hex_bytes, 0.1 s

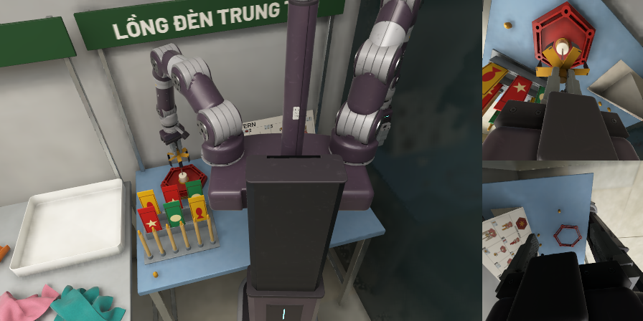R 422 756 910, 0 100 0, 34 0 -94, 94. L -323 948 1069, 1 100 -1, 79 0 62, 14. Base. Camera 1140, -3 69 72, 100 5 0

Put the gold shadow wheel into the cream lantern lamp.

8008008008008008000008007FE827800800800FFF800800800
